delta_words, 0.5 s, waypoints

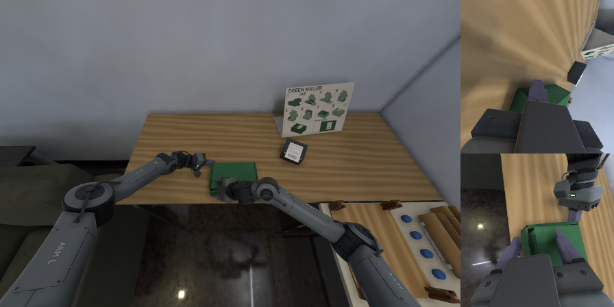R -61 697 256, -56 74 37, -1 -45 89, 72. L -95 758 421, 74 62 26, 58 -79 21, 0. Base. Head 0 57. Camera 798, 0 84 54, 100 0 0

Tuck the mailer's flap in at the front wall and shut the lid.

R down 21 near 3 tipnear 3 close 1 L right 0 B500500500 E501500
